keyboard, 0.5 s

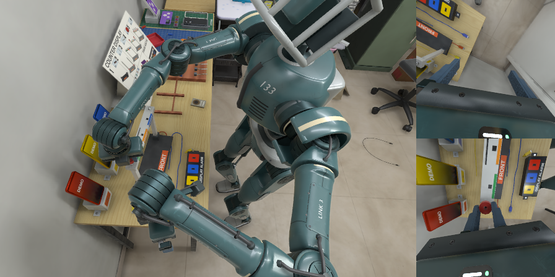R -211 677 349, -3 98 19, 98 -1 21, 26. L -70 594 136, 1 100 -1, 23 -1 -97, 110. Base. Camera 906, 5 84 54, 100 -6 0

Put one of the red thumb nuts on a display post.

R> f12 s3 x25
